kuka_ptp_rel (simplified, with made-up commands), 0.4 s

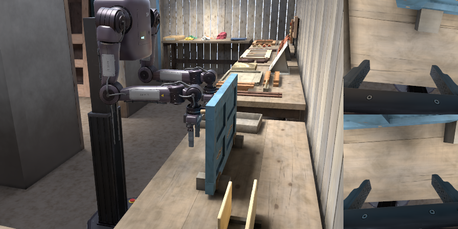R joints -7 2 -10 100 4 -93 7, 411 -166 144, 0 0 -100, 0 -100 0, 110. L joints -7 1 -7 101 8 -93 -1, 412 199 144, 0 0 -100, 0 -100 0, 110. Torso joints 875. Base. Camera 720 -1501 692, -28 91 -30, 96 29 -3

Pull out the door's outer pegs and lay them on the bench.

R: PTP_REL {A1 -0.14, A2 -0.05, A3 0.19, A4 0.13, A5 -0.05, A6 0.04, A7 -0.14}
L: PTP_REL {A1 -0.07, A2 0.10, A3 -0.23, A4 0.14, A5 0.07, A6 -0.03, A7 0.17}
SET_base({forward 7.5, left 29.7, turn_left -0.98})
